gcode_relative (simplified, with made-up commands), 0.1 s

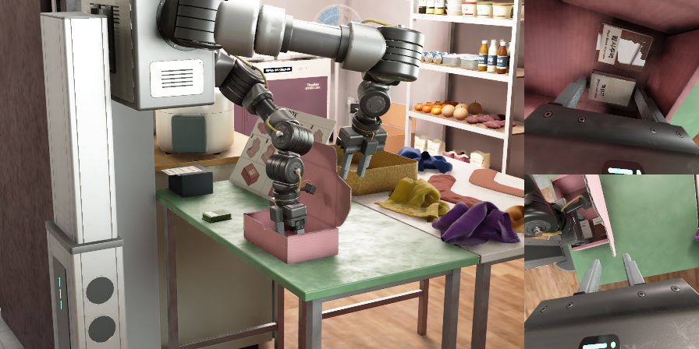R 517 -136 230, -1 36 -93, 100 -3 -2, 39. L 417 -12 20, 9 0 -100, 0 -100 0, 86. Base. Camera -597 -1702 707, 47 85 -24, 88 -48 0

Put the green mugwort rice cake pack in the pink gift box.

T2 G91 G1 X0.1 Y-0.1 Z9.4
